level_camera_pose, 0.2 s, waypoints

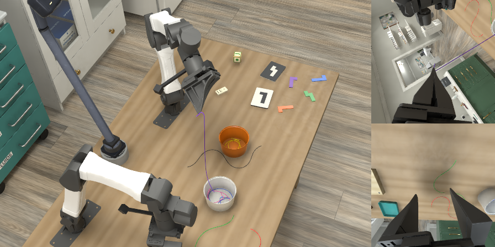R -183 1388 737, 5 100 -2, 18 1 98, 75. L -41 1101 987, 34 34 -88, 44 76 47, 0. Camera 2318, -5 76 65, 100 7 0
R454847434505600498518501598075 L490775497534534412544576547000

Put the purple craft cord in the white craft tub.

L491779495534538414543575550000
